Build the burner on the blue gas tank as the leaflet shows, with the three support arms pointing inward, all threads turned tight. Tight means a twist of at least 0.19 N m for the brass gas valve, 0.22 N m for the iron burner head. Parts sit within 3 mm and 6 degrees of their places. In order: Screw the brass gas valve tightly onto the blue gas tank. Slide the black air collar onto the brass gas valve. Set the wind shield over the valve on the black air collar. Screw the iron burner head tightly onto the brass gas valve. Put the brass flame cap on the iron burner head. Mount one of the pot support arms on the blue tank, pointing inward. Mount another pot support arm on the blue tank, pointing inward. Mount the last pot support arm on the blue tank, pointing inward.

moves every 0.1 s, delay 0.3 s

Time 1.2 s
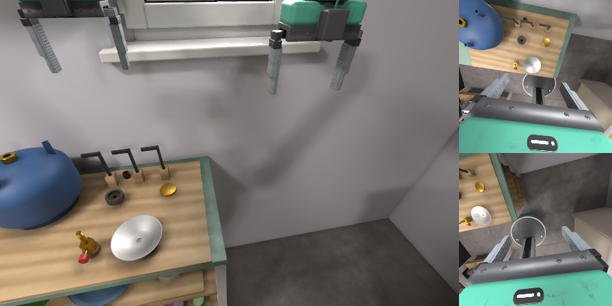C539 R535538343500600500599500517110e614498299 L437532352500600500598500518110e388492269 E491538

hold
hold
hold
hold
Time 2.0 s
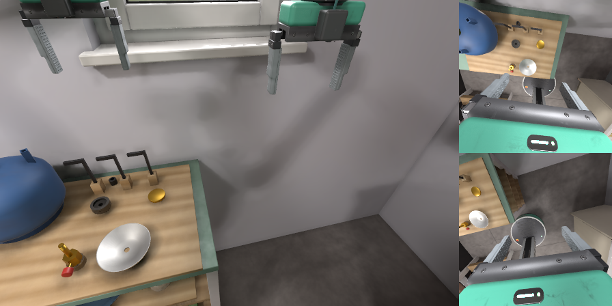C539 R535538343500600500599500517110e615498299 L437532352500600500598500518110e389492273 E491538

E504500
E524500
E555500
E588500
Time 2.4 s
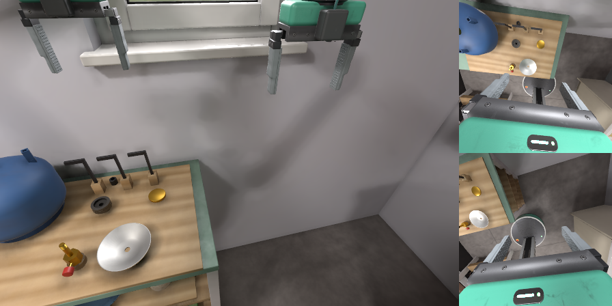C538 R535538343500600500599500517110e616498299 L437532352500600500598500518110e390492273 E491538

E610500
E614500
E598500
E566500
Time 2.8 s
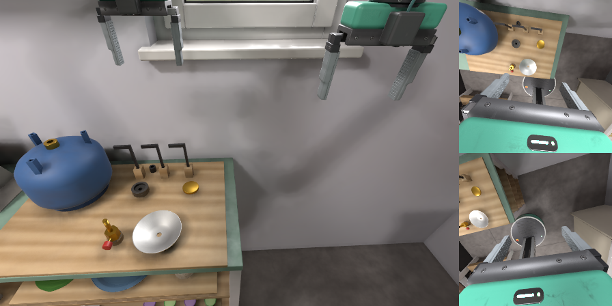C538 R562538332500600500600500493110e630498270 L469532364500600500600500493110e404492299 E505538

hold
hold
hold
hold
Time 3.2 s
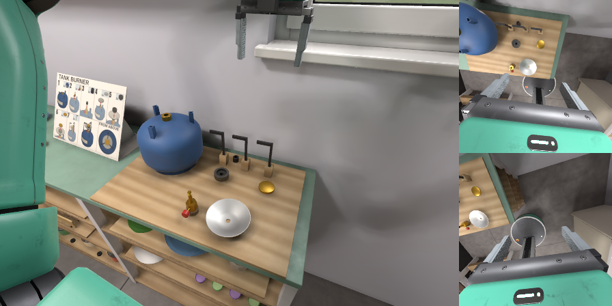C538 R598538300500600500589500454110e636498216 L525532366500600500589500454110e440492332 E528538

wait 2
L492511498500500500496
L485523496500499500490
L477535495e475511506
L472542495500499500494e470513506
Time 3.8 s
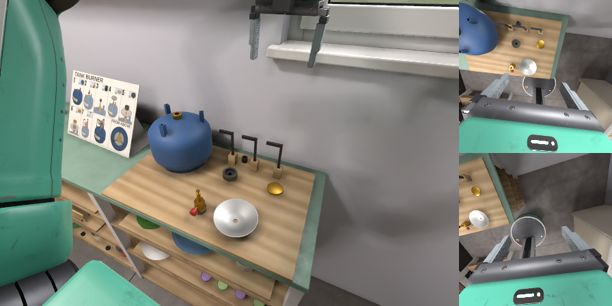C538 R599538298500600500588500453110e635498214 L527532366500600500588500453110e441492333 E529538

L470545494e469516507
L470547493500499500494e470518507
L472546493e472519506
L472546494500499500494
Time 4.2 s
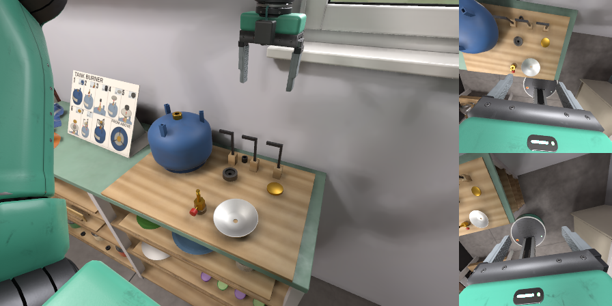C538 R599538298500600500588500453110e635498214 L519546364500600500589500454094e431496335 E529538

L471545494e471532510
L471545493500499500493
L471546493e472536509
L471546493500499500494e474538508
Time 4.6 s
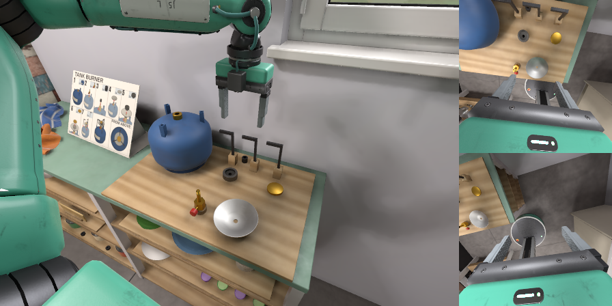C538 R599538298500600500588500453110e636498214 L507567362500600500589500455082e417505337 E529538

L471547494500498500500e474536504
L472546494500498500494e474538502
L472545494
L473544494500499500497e477534497
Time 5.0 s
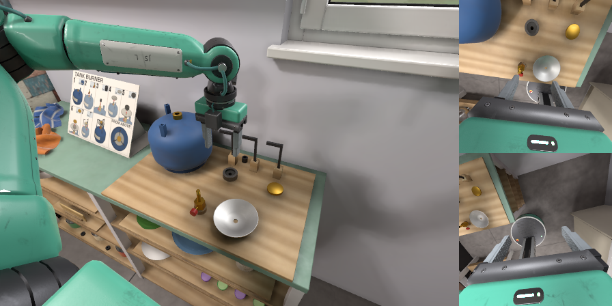C538 R599538298500600500588500453110e636498214 L495587359500600500590500456069e404520341 E529538

L477537494e482529496
L483526495e486521496
L492513497e495512499
hold
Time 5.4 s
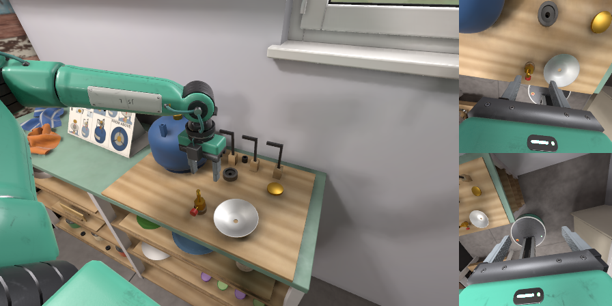C538 R599538298500600500588500453110e636498214 L483607357500600500591500458060e393536340 E529538

L500499499
hold
L500501499
L500515499
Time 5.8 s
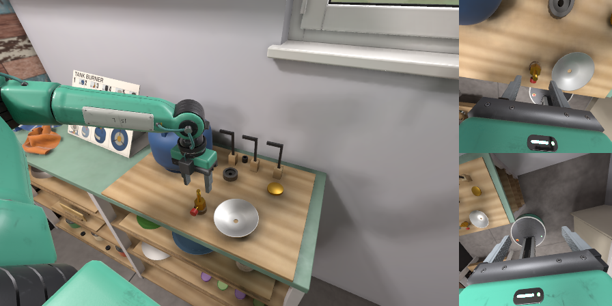C538 R599538298500600500588500453110e636498214 L479615356500600500591500459060e389542339 E529538

L500531499
L499538498e504519507
L499536498e505519507
L500530499
